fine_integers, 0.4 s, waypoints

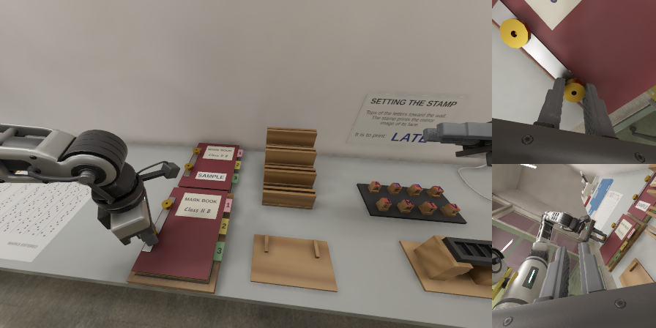R 389 -277 273, 3 100 0, 64 -2 -77, 13. L 303 221 57, 0 0 -100, -84 -55 0, 22. Base. Head 4 42. Camera 123 6 429, 74 5 -67, 7 -100 0
38942,-27695,27297,-15137,-5201,-5711,1324,30288,22111,5695,27602,-14975,8,2237,0,0,0,697,7324

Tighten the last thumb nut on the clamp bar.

38964,-27690,27289,-15138,-5199,-5710,1324,30347,22116,5654,30615,-7037,31,3737,-4,4,0,692,7308
